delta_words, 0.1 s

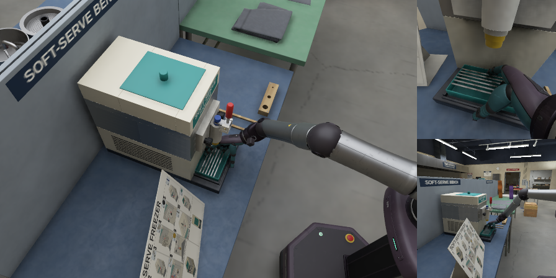R 95 1137 650, -30 84 -45, -90 -9 43, 96, tips 15 -12 123, 24 108 123, 6 110 125, -10 40 69, -22 39 59. Base. Camera 1188, 3 83 55, 100 -4 0

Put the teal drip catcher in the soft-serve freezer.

R left 1 down 2 near 3 tipaway 1 cw 2 tipleft 3t500500500i500494502m500501499r500500498l500500500 B500500500
